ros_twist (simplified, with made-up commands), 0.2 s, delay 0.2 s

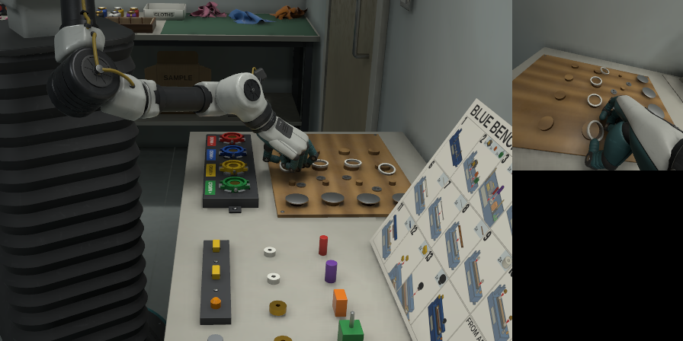R 358 -408 10, 21 33 -92, 72 -69 -8, 23, tips 17 20 107, 16 73 107, 6 43 74, -10 40 66, -21 39 59. Base. Camera -411 -1452 551, 50 77 -39, 84 -54 2

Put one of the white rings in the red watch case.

twist: {linear: {x: 0.000, y: 0.000, z: 0.000}, angular: {x: 0.00, y: 0.00, z: 0.00}}
gripper: {position: 0.023}
thumb: {thumb_x: 0.000, thumb_y: 0.000, thumb_z: 0.000}
index: {index_x: 0.000, index_y: 0.000, index_z: 0.000}
middle: {middle_x: 0.000, middle_y: 0.000, middle_z: 0.000}
ring: {ring_x: 0.000, ring_y: 0.000, ring_z: 0.000}
little: {little_x: 0.000, little_y: 0.000, little_z: 0.000}
cmd_vel: {linear: {x: 0.000, y: 0.000}, angular: {z: 0.00}}
